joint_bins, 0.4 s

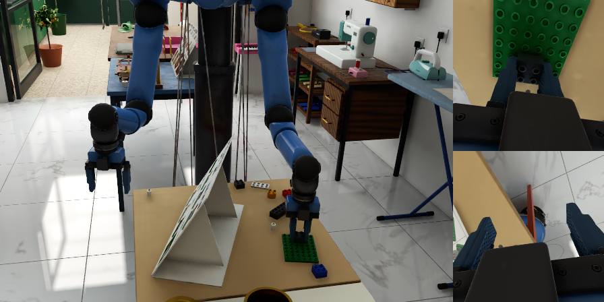R joints 3 29 86 0 -115 -3, 591 -244 153, 0 0 -100, 0 -100 0, 94. L joints 12 29 63 0 -92 -10, 595 325 29, 0 0 -100, 3 -100 0, 30. Torso joints 633. Base. Camera 1767 166 825, -91 -5 -41, -7 100 2

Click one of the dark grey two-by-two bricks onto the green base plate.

128 129 126 128 129 128 255 128 129 119 128 136 128 0 128 128 128 128
